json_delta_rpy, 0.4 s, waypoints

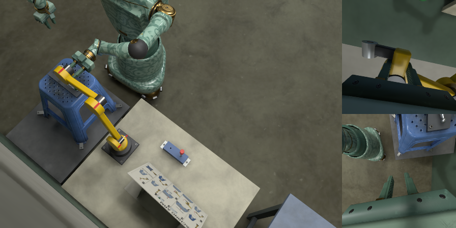R 430 -265 253, -1 11 -99, 100 2 -1, 30. L 623 28 295, 100 -9 0, 9 100 0, 38. Base. Camera 1073 799 1877, -33 -14 -93, -55 84 7

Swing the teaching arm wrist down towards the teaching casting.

{"right": {"position": {"x": 0.0, "y": 0.4, "z": 0.2}}, "left": {"position": {"x": 1.3, "y": 0.5, "z": 1.3}, "rotation": {"roll": -0.8, "pitch": 0.0, "yaw": 0.3}, "grip": 0.25}, "base": {"forward": 0.0, "left": -0.1, "turn_left": 0.0}}
